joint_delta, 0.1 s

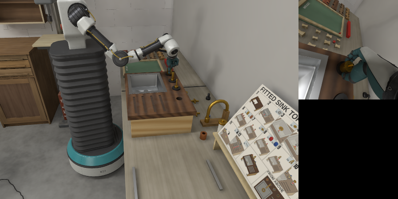R joints 36 23 77 53 -97 -57, 546 -308 182, -1 -1 -100, 49 87 -1, 36, tips 15 21 125, 24 72 126, 6 73 126, -10 40 66, -21 40 59. Torso joints 445. Base. Camera 4 -1527 786, 26 80 -54, 95 -31 1

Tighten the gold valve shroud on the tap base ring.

R542494436516452402500t500499500i500500500r500500500l500500500 B500500500
